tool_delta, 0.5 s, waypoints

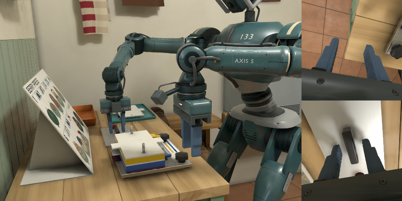R -143 351 1036, 1 100 -1, 97 -1 25, 36. L 84 264 630, 0 100 0, -27 0 96, 43. Base. Camera 381, -1 23 97, 100 4 0

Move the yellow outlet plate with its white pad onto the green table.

R454525439500500453507 L500500500 B500500500
